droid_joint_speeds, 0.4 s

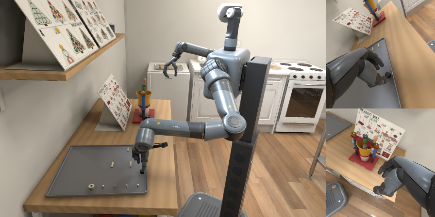R joints 27 74 -17 116 92 -77 14, 514 -255 273, -32 13 -94, 83 51 -21, 40, tips 17 18 124, 26 75 125, 6 75 124, -15 75 121. L joints -43 41 34 112 89 -72 -68, 258 514 59, 1 0 -100, -75 66 -1, 32, tips 17 -22 124, 26 -71 125, 6 -71 124, -13 -41 67. Torso joints 799. Base. Camera -257 1271 739, 44 -81 -40, -87 -49 3

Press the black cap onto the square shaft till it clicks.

[0.01, 0.00, -0.01, 0.00, 0.00, 0.00, 0.00, 0.58, 0.000, 0.000, 0.000, 0.000, 0.000, 0.000, 0.000, 0.000, 0.000, 0.000, 0.000, 0.000, 0.04, -0.02, -0.07, -0.07, -0.03, 0.04, -0.05, 0.66, 0.000, 0.000, 0.000, 0.000, 0.000, 0.000, 0.000, 0.000, 0.000, 0.000, 0.000, 0.000, 0.000, 0.000, 0.000, 0.000]
